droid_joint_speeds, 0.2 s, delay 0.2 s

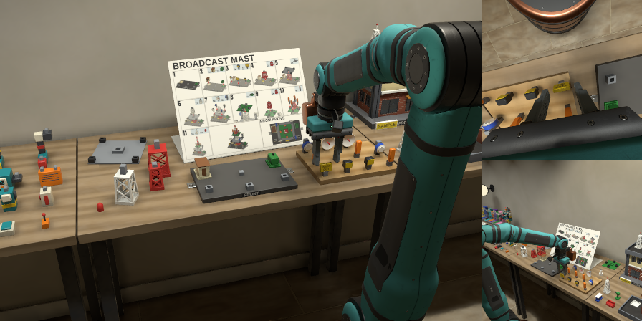R joints 4 -12 127 0 64 -8, 498 -29 70, 0 0 -100, -7 100 0, 48. Camera -605 434 707, 86 -18 -48, -20 -98 0

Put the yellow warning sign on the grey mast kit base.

[0.00, 0.02, 0.04, 0.00, -0.06, 0.00, 0.57]
